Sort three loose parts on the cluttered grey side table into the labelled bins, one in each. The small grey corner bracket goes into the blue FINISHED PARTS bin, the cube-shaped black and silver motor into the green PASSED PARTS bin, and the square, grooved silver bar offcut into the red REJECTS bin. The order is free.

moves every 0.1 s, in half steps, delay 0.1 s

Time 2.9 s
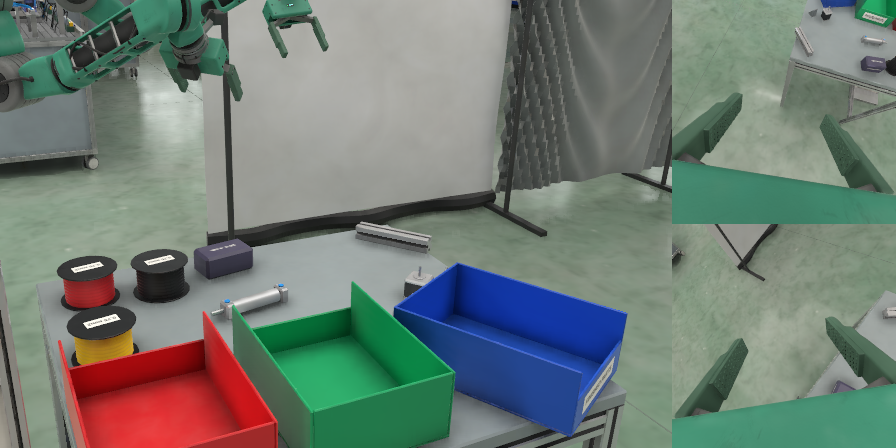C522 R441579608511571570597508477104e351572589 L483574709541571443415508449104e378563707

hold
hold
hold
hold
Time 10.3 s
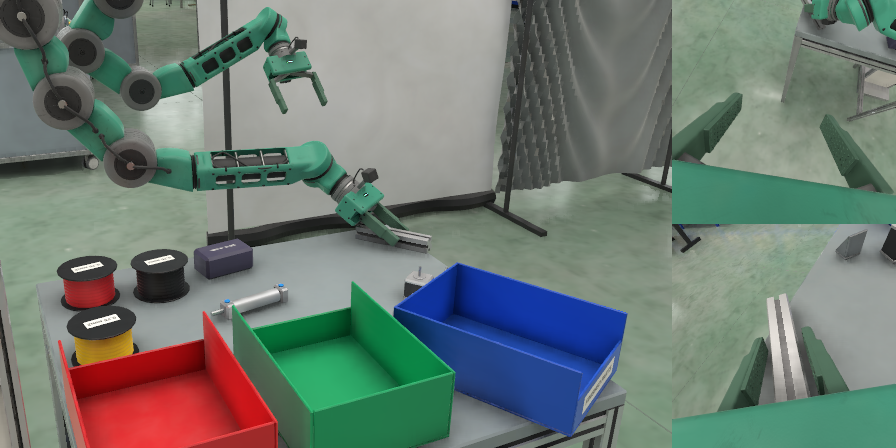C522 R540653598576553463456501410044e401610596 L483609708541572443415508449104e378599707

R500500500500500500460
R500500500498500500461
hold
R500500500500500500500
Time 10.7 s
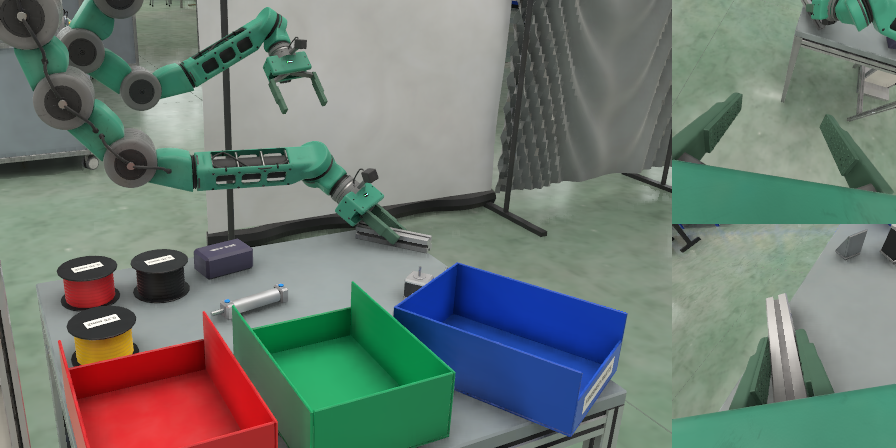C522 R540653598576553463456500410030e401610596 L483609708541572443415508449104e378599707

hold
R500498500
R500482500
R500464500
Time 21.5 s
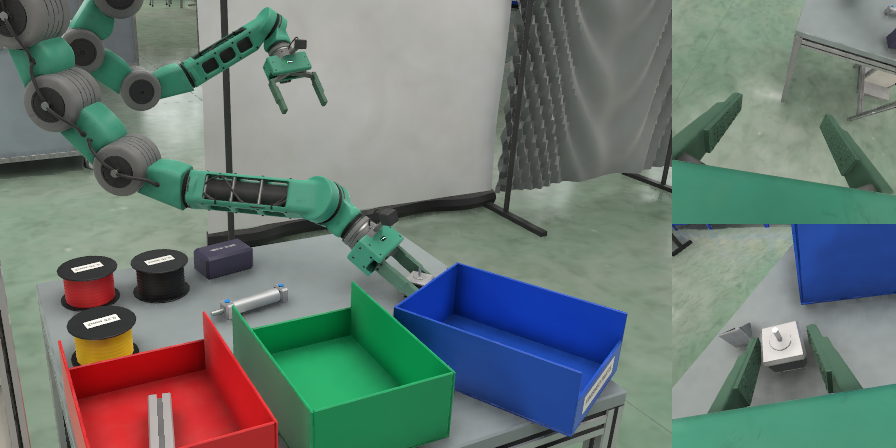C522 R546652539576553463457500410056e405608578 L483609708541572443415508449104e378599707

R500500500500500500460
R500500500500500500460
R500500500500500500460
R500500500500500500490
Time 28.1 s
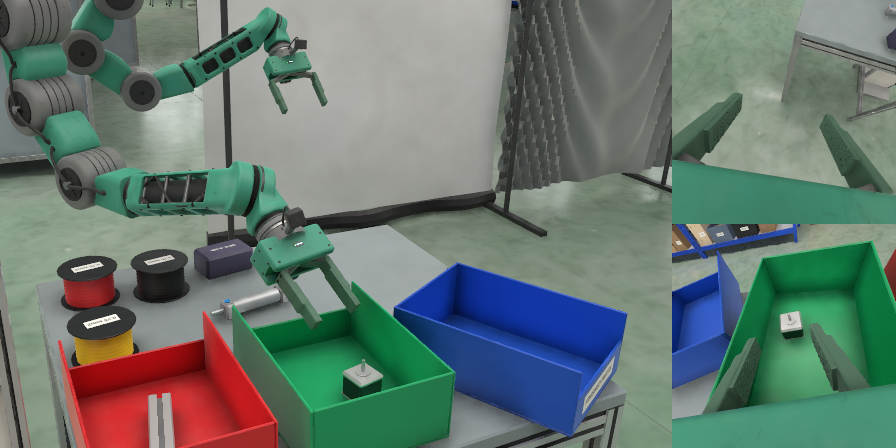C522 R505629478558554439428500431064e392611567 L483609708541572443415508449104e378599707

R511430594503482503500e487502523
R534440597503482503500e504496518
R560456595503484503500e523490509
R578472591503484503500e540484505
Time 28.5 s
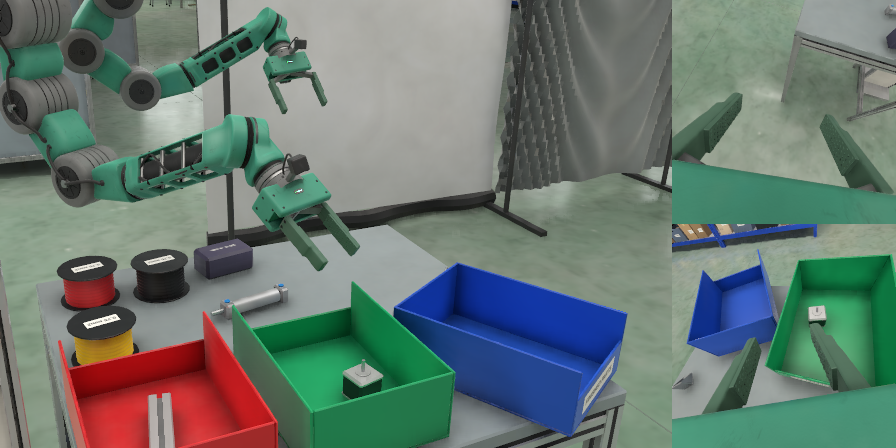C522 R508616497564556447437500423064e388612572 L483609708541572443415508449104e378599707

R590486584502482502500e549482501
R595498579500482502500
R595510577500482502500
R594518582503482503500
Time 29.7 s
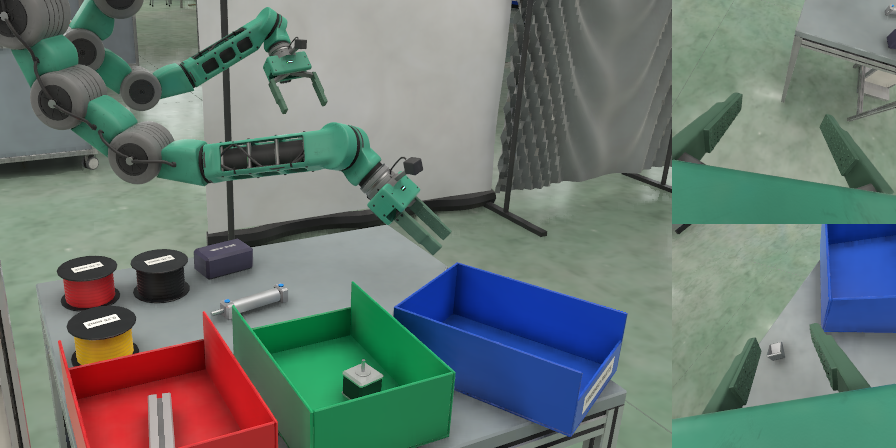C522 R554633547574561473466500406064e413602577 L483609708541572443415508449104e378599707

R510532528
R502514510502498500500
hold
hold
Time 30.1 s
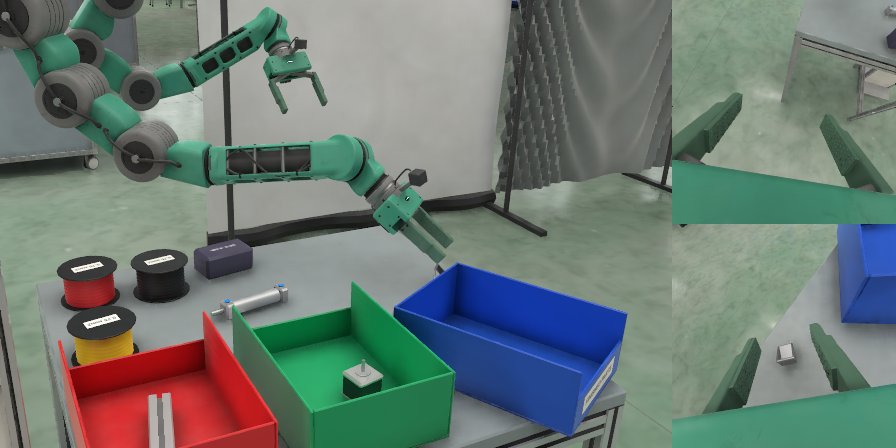C522 R556639552575562475468500405064e414601579 L483609708541572443415508449104e378599707

hold
hold
R490484510
R478472521500498500500
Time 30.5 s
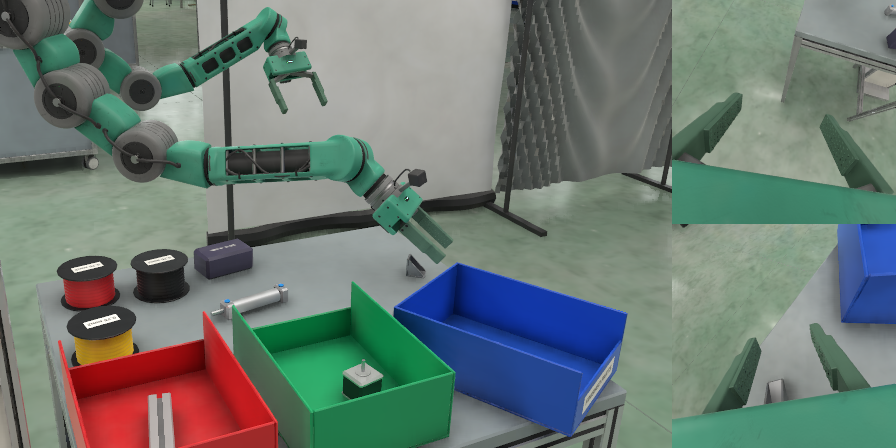C522 R555638552575562475468500405064e414601579 L483609708541572443415508449104e378599707

R465478535
R456500541500498500500
R459516536500498500500
R469526527
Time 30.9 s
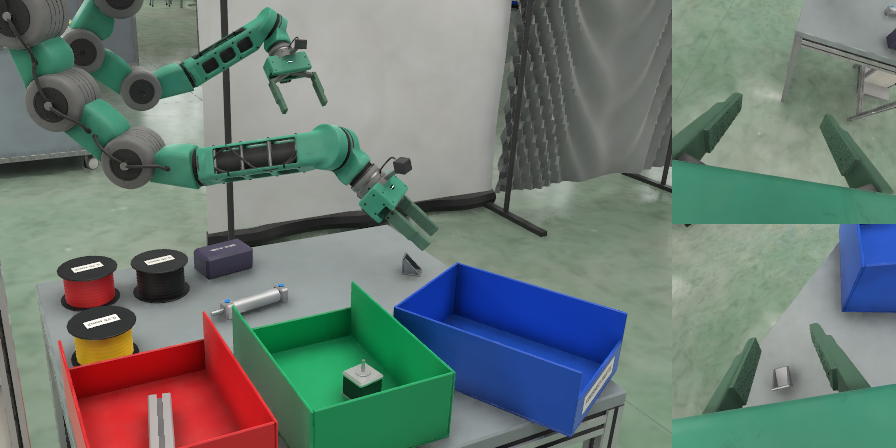C522 R548635559575561476470500405064e408605581 L483609708541572443415508449104e378599707

R487520513
R497508505
hold
hold
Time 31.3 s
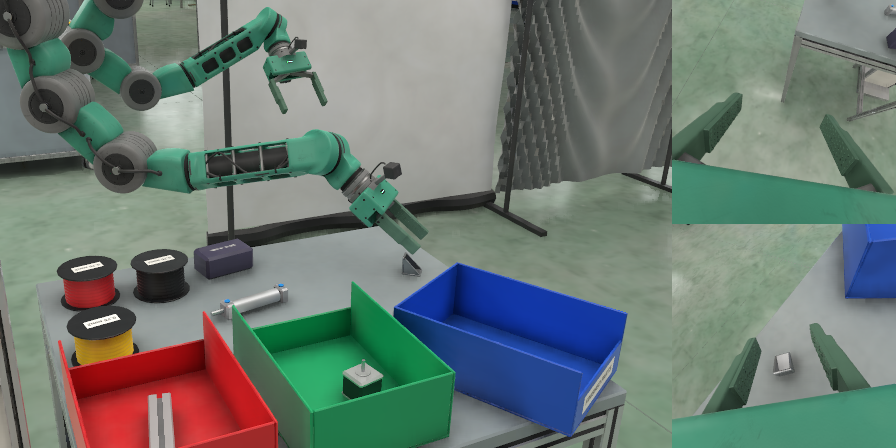C522 R545638561575561477470500405064e403608583 L483609708541572443415508449104e378599707

hold
R484500512500498500500
R471500525500496500500
R462502533500494500500
R468502530
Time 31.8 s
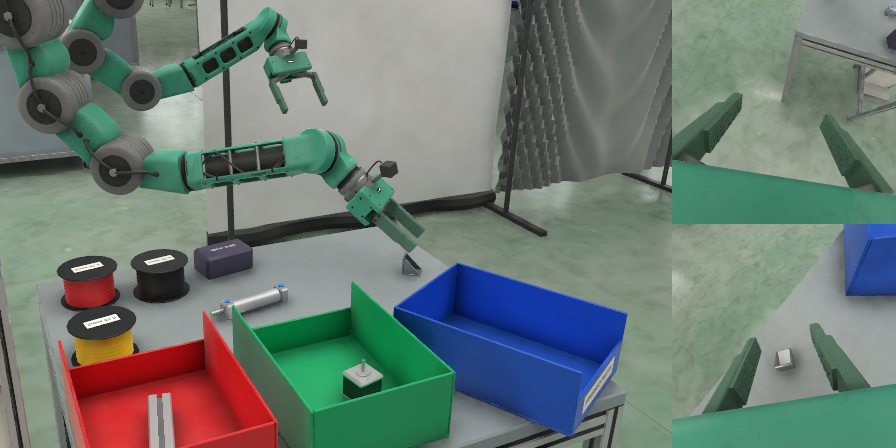C522 R543638563576561478471500404064e401610583 L483609708541572443415508449104e378599707

R482500518500496500500
hold
hold
hold
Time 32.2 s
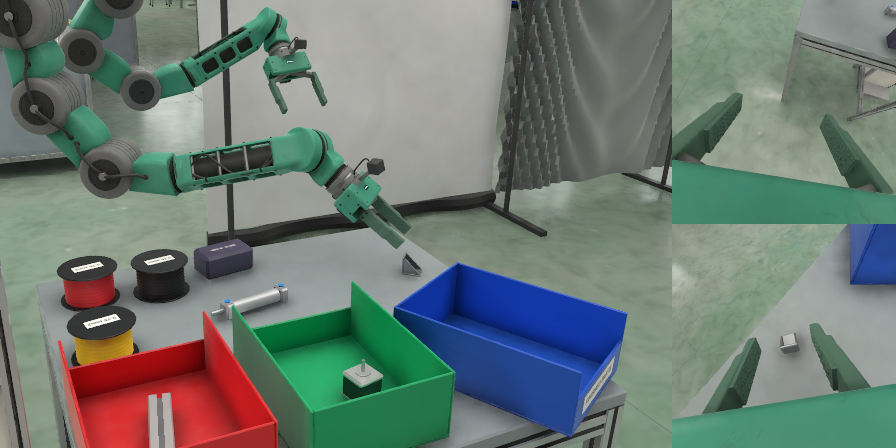C522 R538638568576561480474500403064e396612584 L483609708541572443415508449104e378599707

hold
R508518498
R515534495
R521548493500498500500
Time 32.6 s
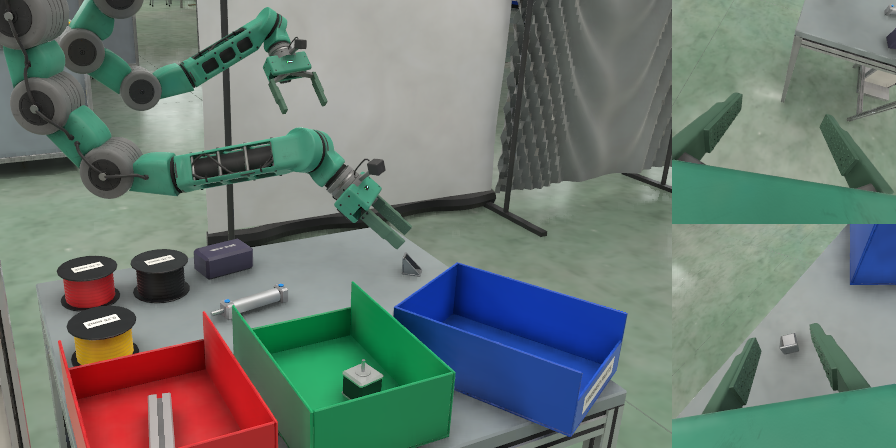C522 R539639567576561480474500403064e396611584 L483609708541572443415508449104e378599707

R523548493
R520546496
R516534497500500500479
R510522498
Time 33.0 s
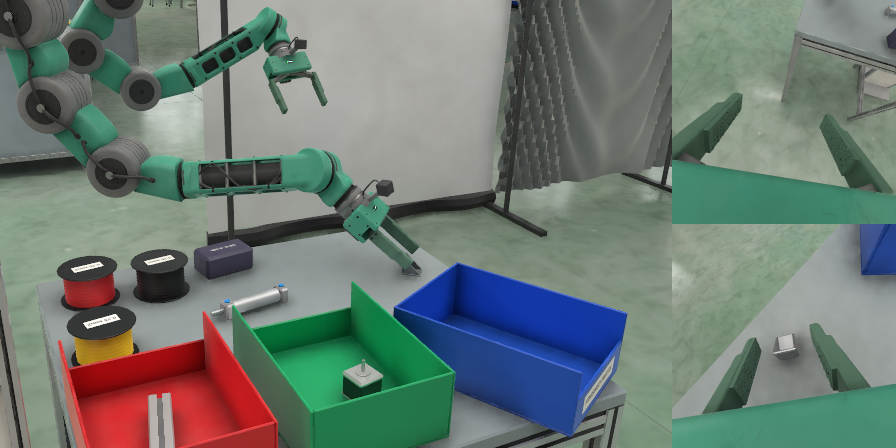C522 R543649566576562480475500403064e400610583 L483609708541572443415508449104e378599707

R506516499
R504508499
hold
R500500500
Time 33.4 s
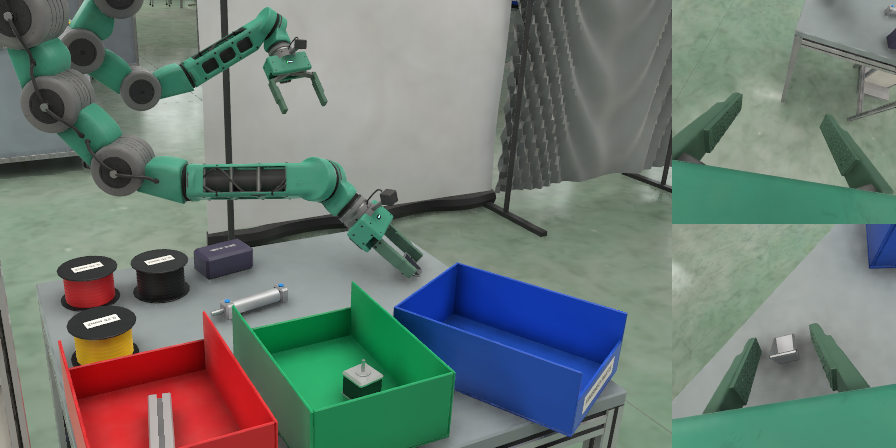C522 R544653566576562480475500403060e402610583 L483609708541572443415508449104e378599707

R500500500500500500460
R500500500500500500460
R500500500500500500465
hold
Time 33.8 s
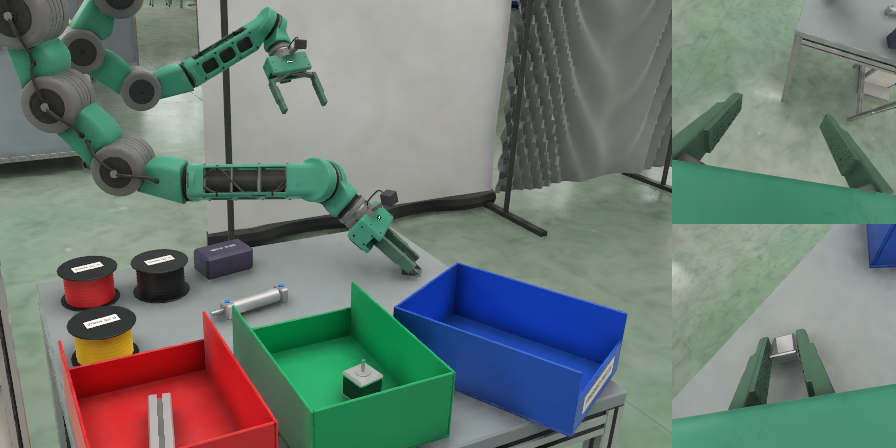C522 R545653566576562480475500403028e402610583 L483609708541572443415508449104e378599707

hold
hold
R500496500
R500482500
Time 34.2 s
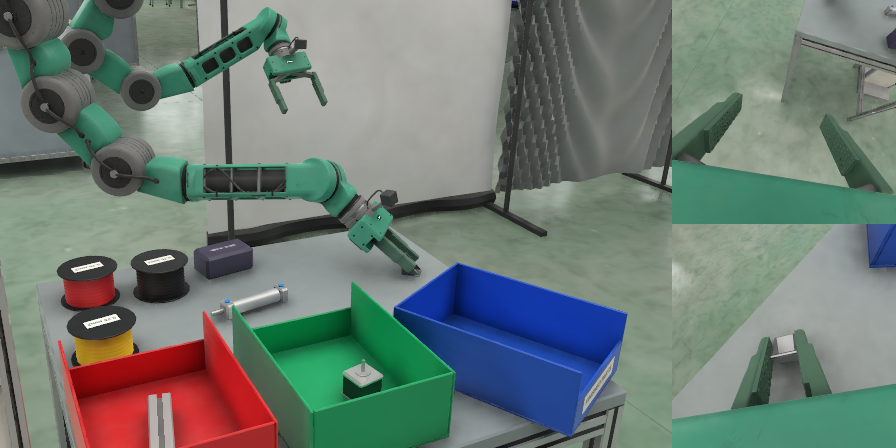C522 R544653566576562480475500403027e402610583 L483609708541572443415508449104e378599707

R500464500
R500446500
R500438500
R502438500
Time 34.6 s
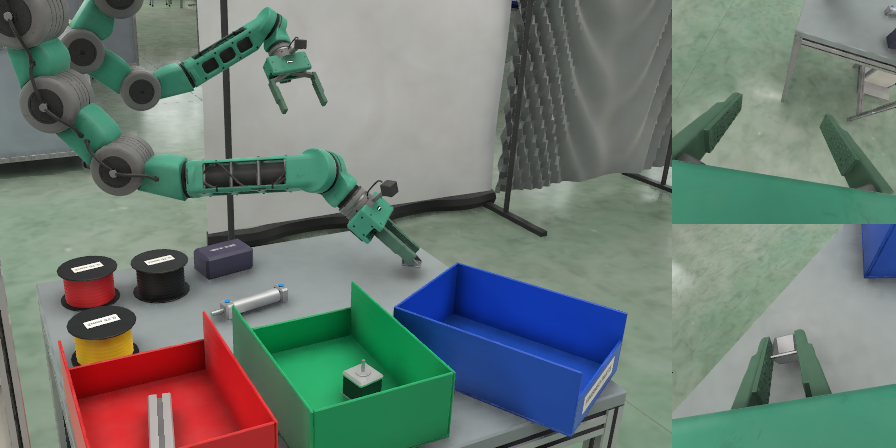C522 R544647566576562480475500403027e402610583 L483609708541572443415508449104e378599707

R500448500
R500470500
hold
R500500500
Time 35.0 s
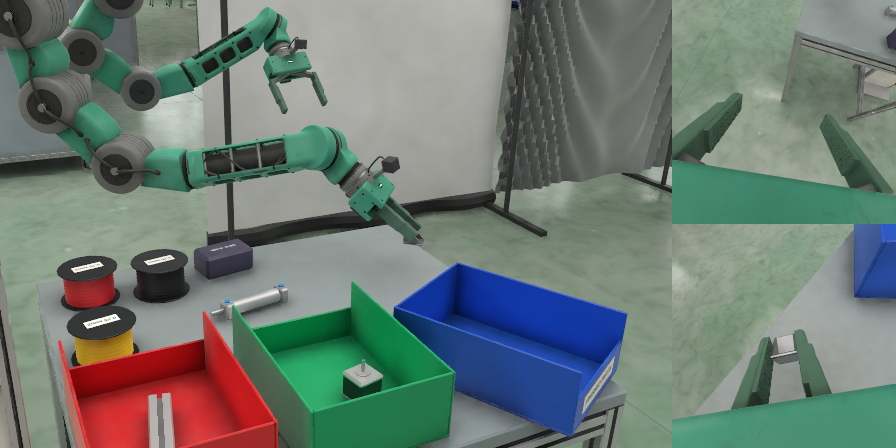C522 R544636566576562480475500403027e402608583 L483609708541572443415508449104e378599707

hold
hold
B502501501
B509504503
B519509507
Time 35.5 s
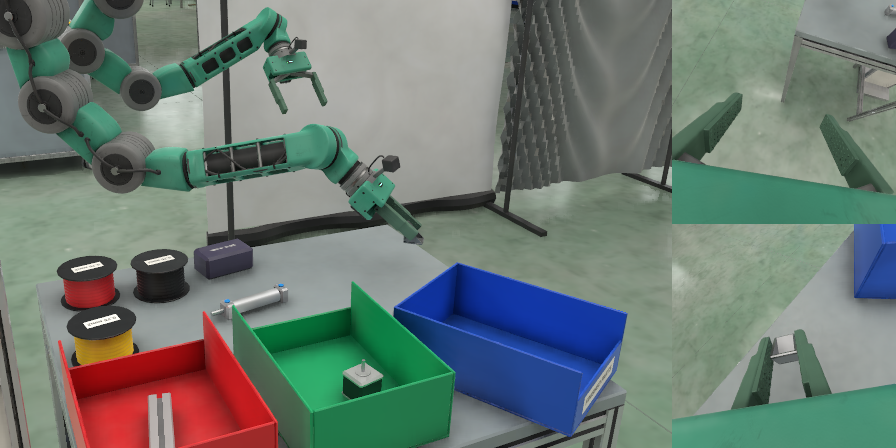C522 R545637566576562480475500403027e403608583 L483609709541572443415508449104e378599707

B529513512
B538518515
B545523518
B551527521
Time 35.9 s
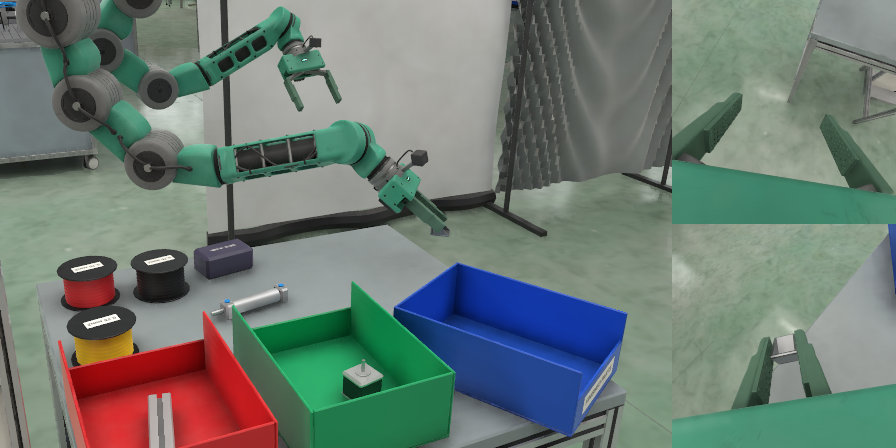C522 R561636578577562483478500402027e416608589 L494609718543572445417508445104e387599712

B556529523
B560530524
B561529525
B561528524
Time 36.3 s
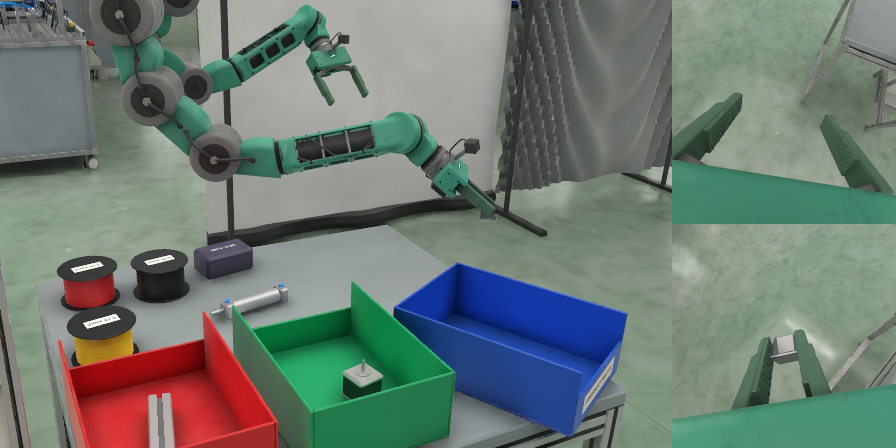C522 R590636603578562488485500401027e443608604 L514609739547572448421508440104e407599724

B560527524
B556526522
B550524520
B544520518
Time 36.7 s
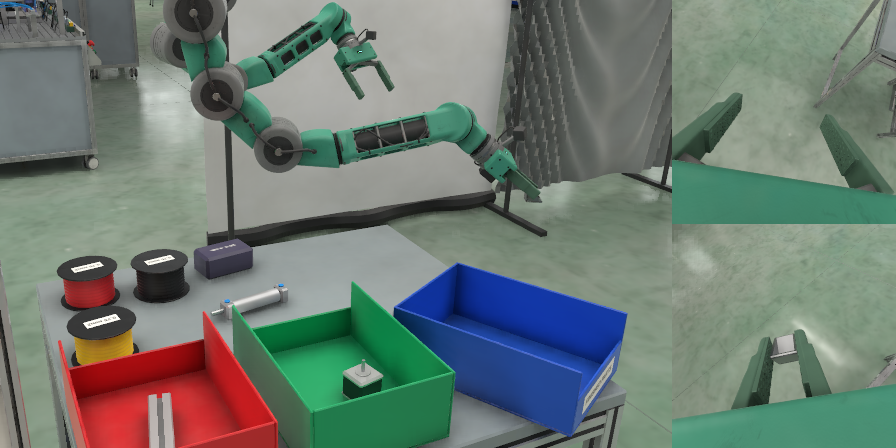C522 R619636630579562494492500400027e472608620 L533609759550571451425508434104e427599738

B536516515
B528512511
B518508507
hold
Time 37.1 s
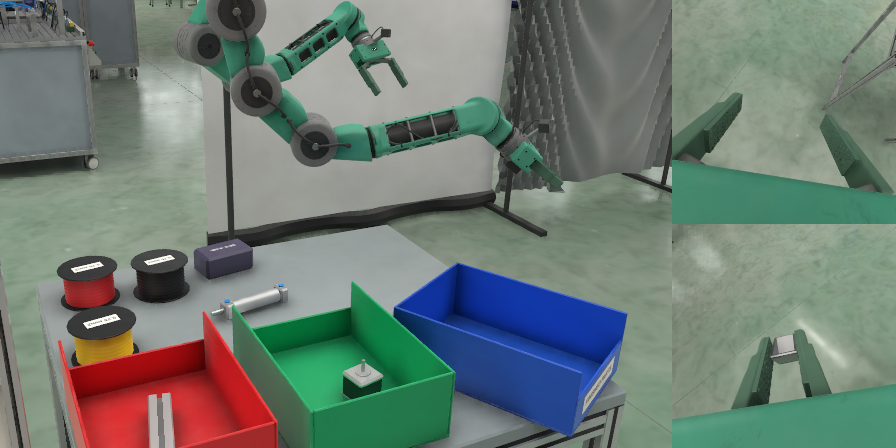C522 R634636646579562497496500400027e490608631 L543608772552571453428508432104e439599747

L495502497
hold
hold
hold
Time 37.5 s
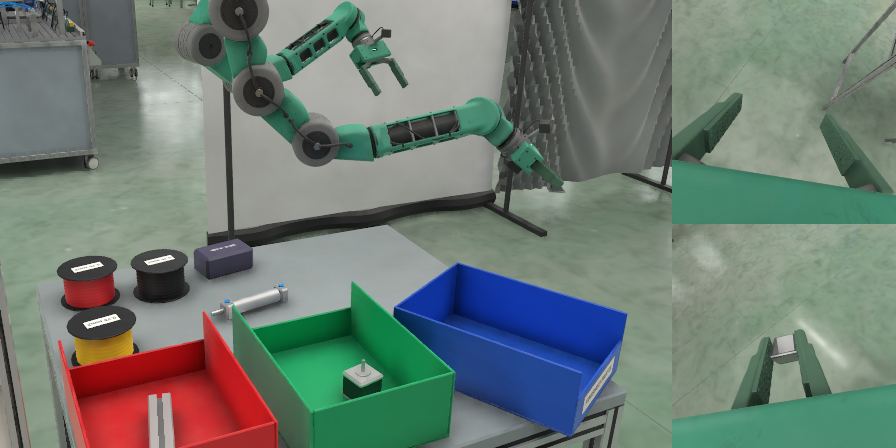C522 R634637646579562497496500400027e491608633 L543609772552572453428508431104e441599748

hold
hold
R493480477500504500500
R487458452500506500500
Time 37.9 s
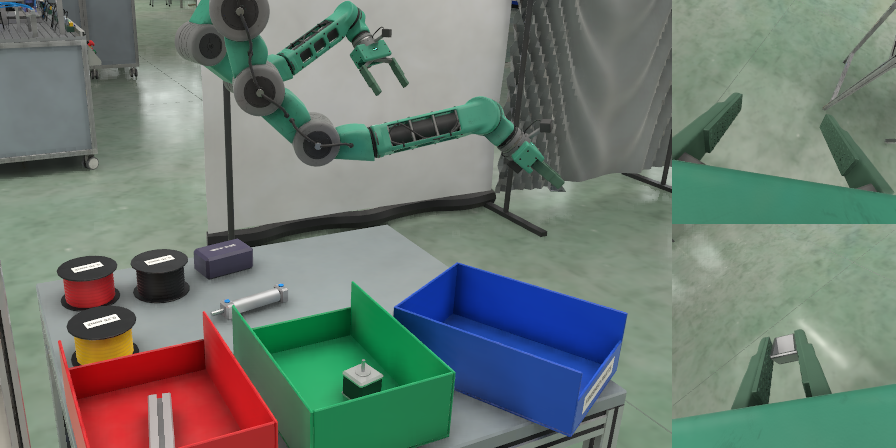C522 R634636646579562497496500400027e492608633 L543609772552572454428508431104e441599748

R479446423500512500500
R472450404500516500500
R468458392500518500500
R467468389500518500500
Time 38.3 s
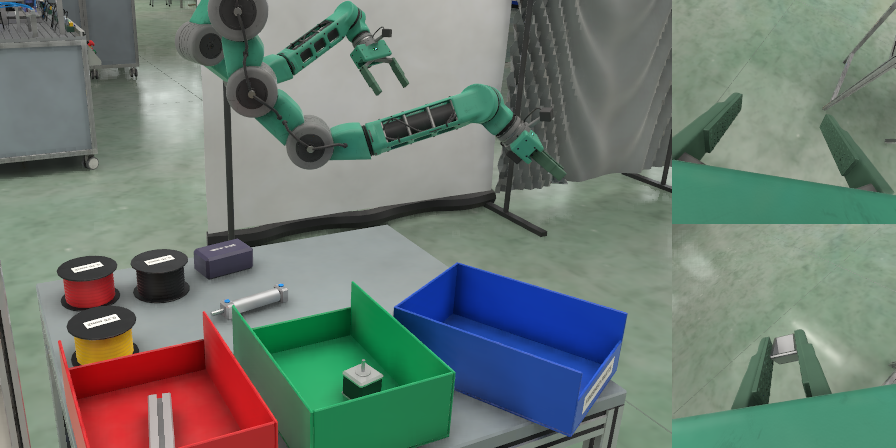C522 R629626630578561491488501401027e489609630 L543609772552572453428508431104e441599748

R466478385500520502500
R465484381500522500500
R465492381498522500500
R465496381498520500500
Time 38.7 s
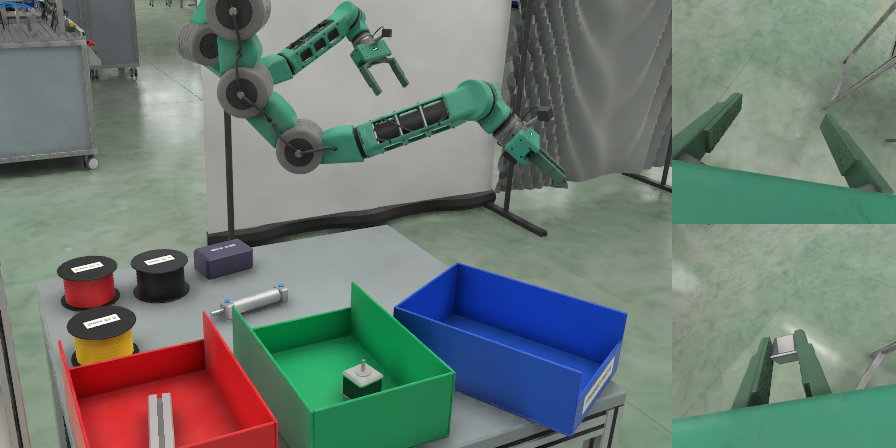C522 R623622607576562480474501403027e485610625 L543609772552572453428508431104e441599748

R465498381500520500500
R463498381500522500500
R463500381500522500500
R463500381500520500500
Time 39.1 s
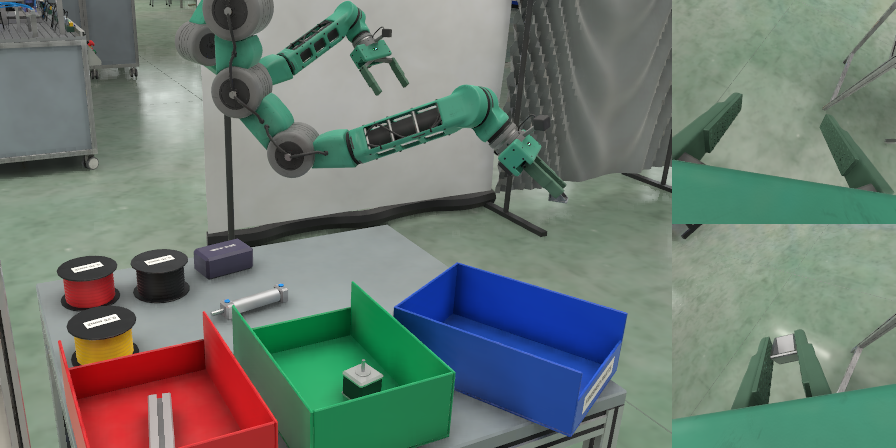C522 R616621583573562469461501408027e482611621 L543609772552572454428508431104e441599748

R464502383500520500500
R464500383498520500500
R464500383498522500500
R464500383500522500500
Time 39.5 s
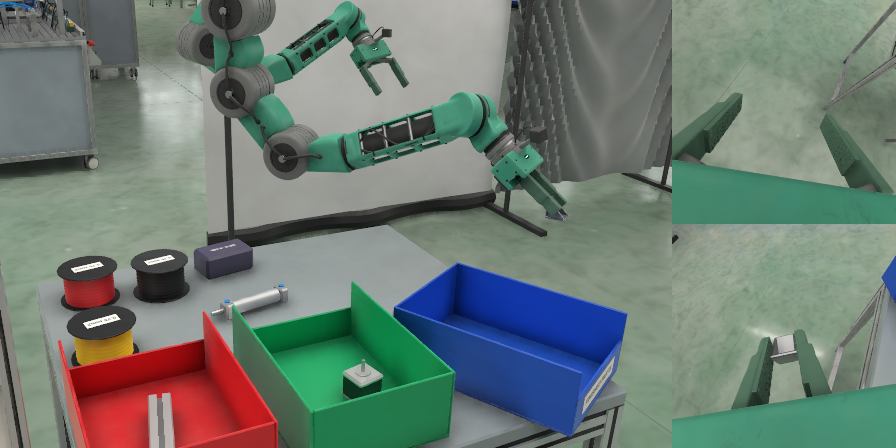C522 R608622559568562460449500414027e481611617 L543609772552572454428508431104e441599748

R461500382500522500500
R461500382500520500500
R461498382498520500500
R464500383498520502500
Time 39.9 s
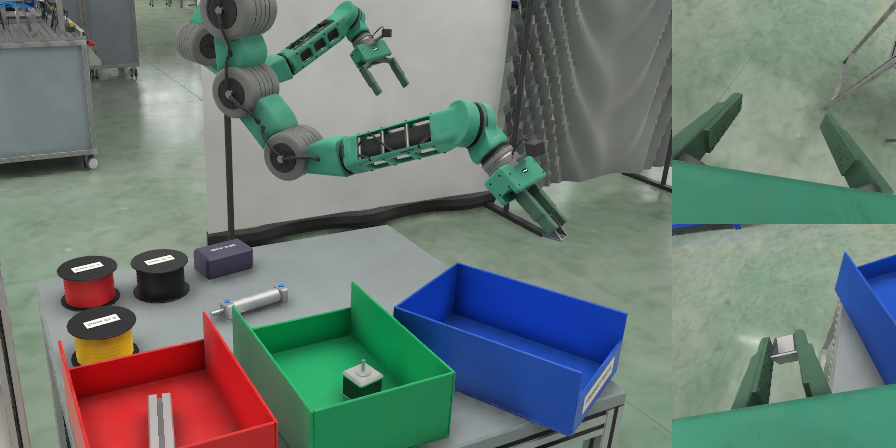C522 R601622535561562451437501423027e482610611 L543609772552572454428508431104e441599748

R464500383500520500500
R461500382500522500500
R459500382500522500500
R460498384500520500500
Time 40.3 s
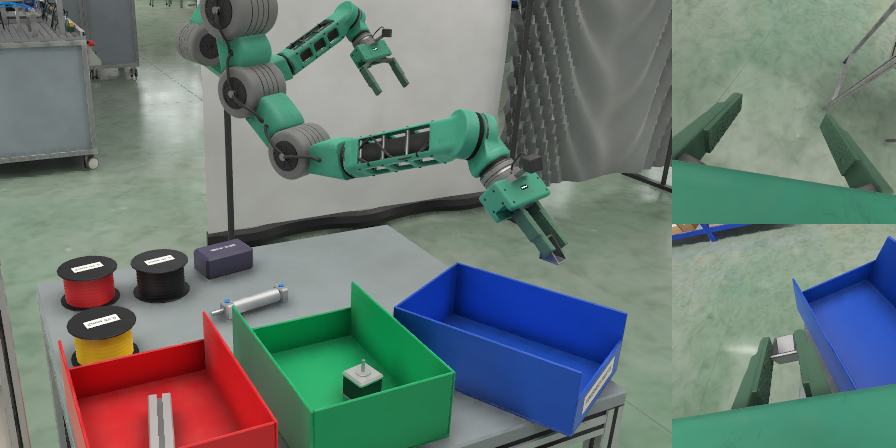C522 R593622512553562442426500432027e485607603 L543609772552572454428508431104e441599748

R462502384498520500500
R462508385498520500500
R463518387500520500500
R464532391500520500500
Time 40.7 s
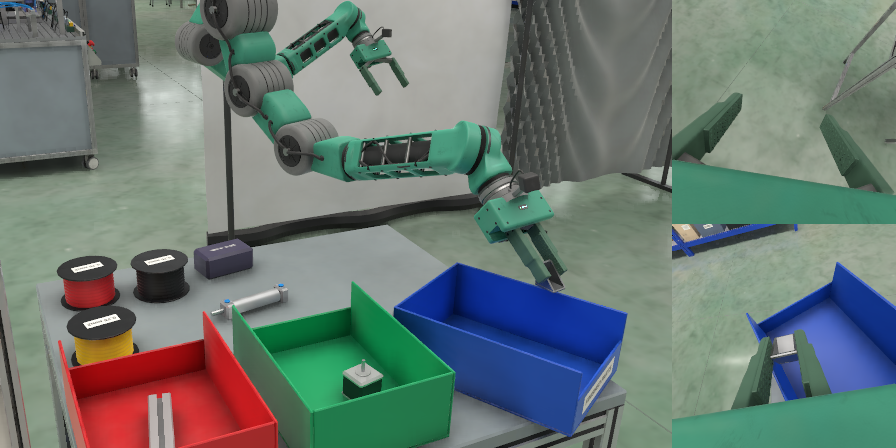C522 R586623488545562435418500443027e489601594 L543609772552572454428508431104e441599748

R466552401500520500500
R471572414498518500500
R478588439498514500500
R485594462500510500500
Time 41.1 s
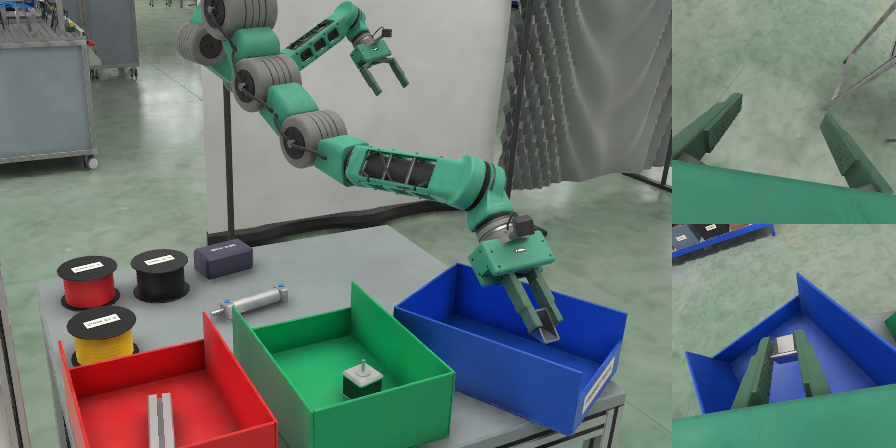C522 R579634469536562430411500454027e492595584 L543609772552572453428508431104e441599748

R492584483500506500500
R497566495500504498500
R500546502
R503530503500502500519
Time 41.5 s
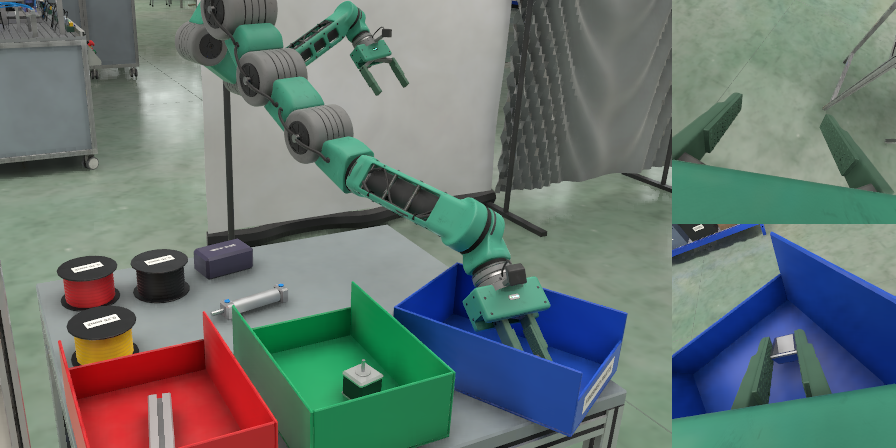C522 R578649465533562429409500458027e495591579 L543609772552572454428508431104e441599748

R502514502
hold
hold
hold
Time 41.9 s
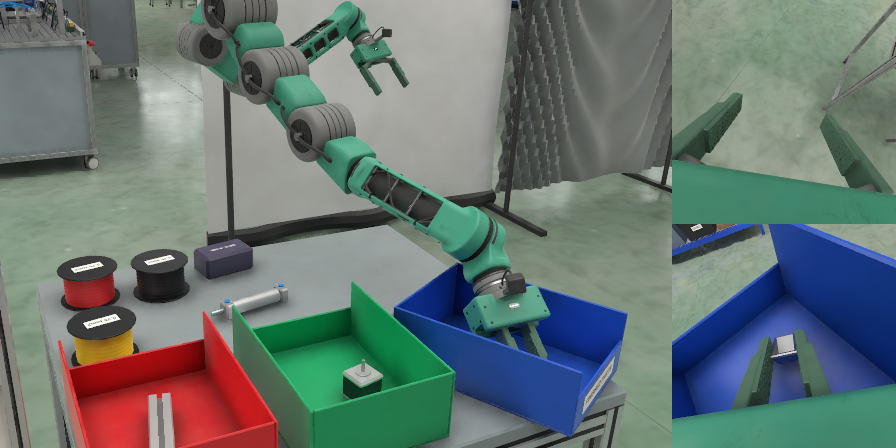C522 R578652465532562428409500459027e496590579 L543609772552572454428508431104e441599748

hold
hold
hold
hold
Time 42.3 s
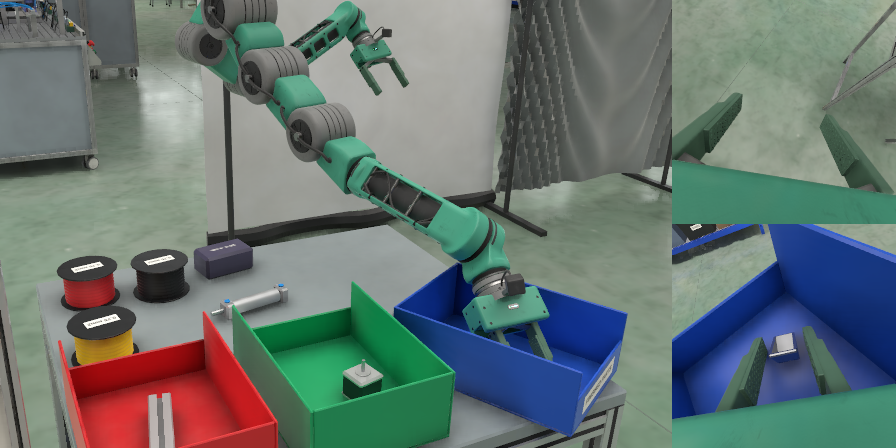C522 R578652465532562428409500459046e496590579 L543609772552572454428508431104e441599748

hold
R496476509
R490450521
R487428534
R482420541500500500540
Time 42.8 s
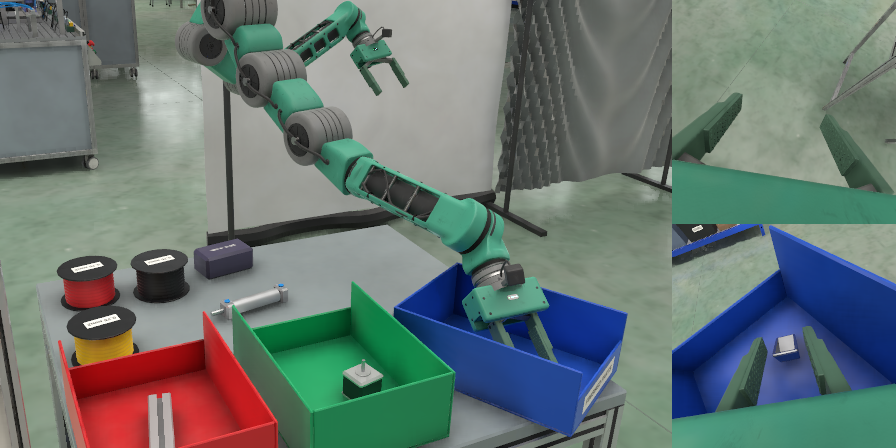C522 R577647467532562428409500459046e494594582 L543609772552572454428508431104e441599748

R481412543500500500540
R477412546500500500540
R476418550500500500540
R473430555500500502540
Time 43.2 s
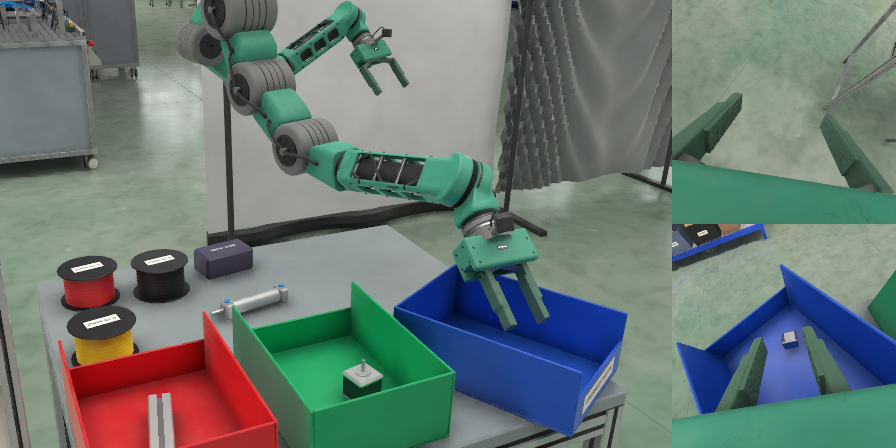C522 R573630476533562428409500459048e488601590 L543609772552572454428508431104e441599748

R475454555500500502540
R478474550500500500540
R487492532500502500532
hold
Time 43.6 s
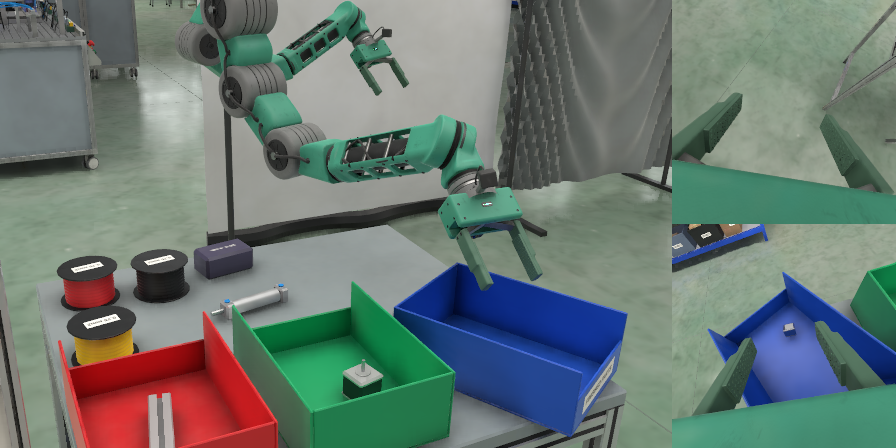C522 R568620486533561428409500458081e483605597 L543609772552572454428508431104e441599748

R500500500
hold
hold
hold
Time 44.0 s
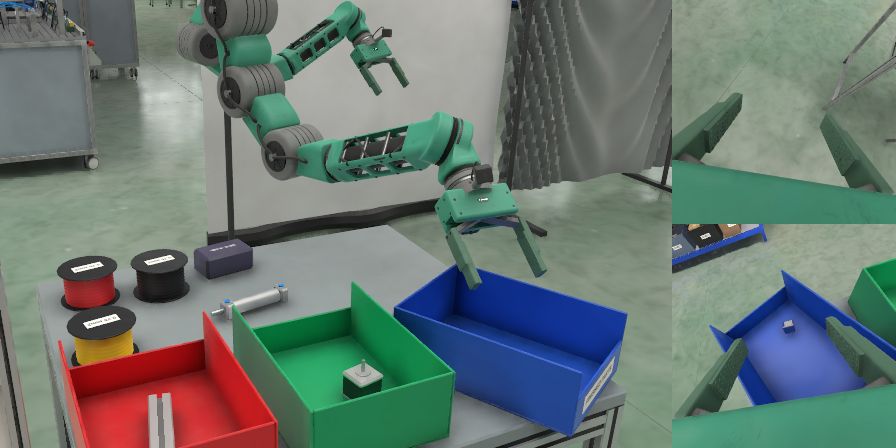C522 R568619488532561428409500459104e482606598 L543609772552572454428508431104e441599748

hold
hold
hold
hold
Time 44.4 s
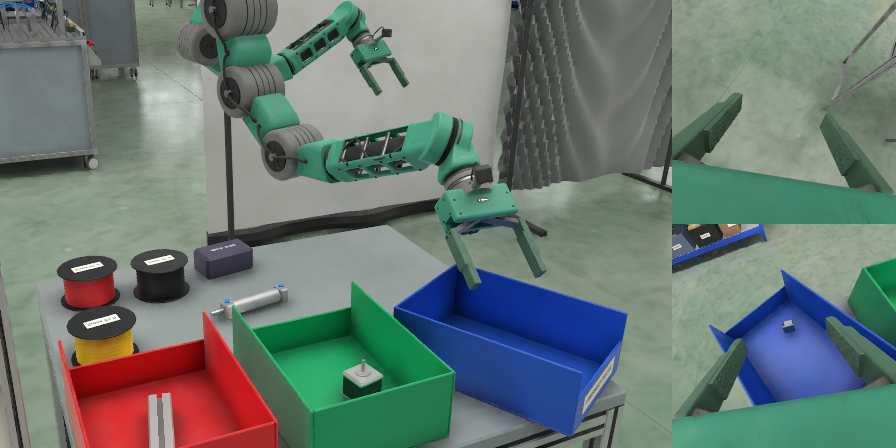C522 R568620488532561428409500459104e482606598 L543609772552572454428508431104e441599748

hold
hold
hold
hold
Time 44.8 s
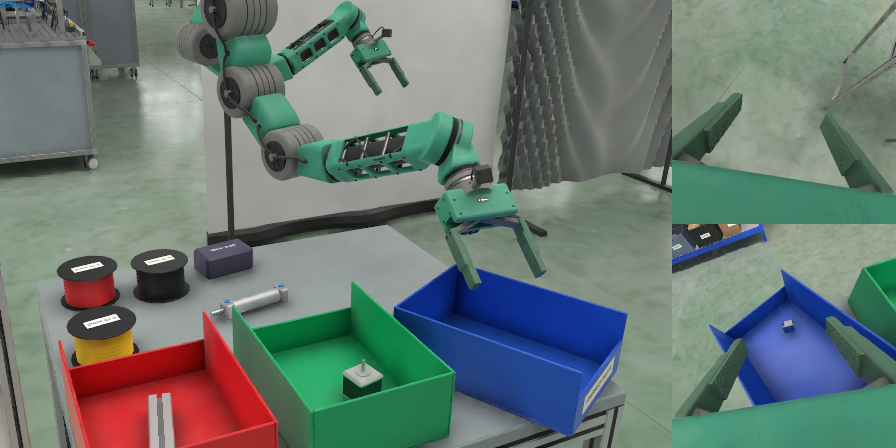C522 R568620488532561428409500459104e482606598 L543609772552572454428508431104e441599748

done
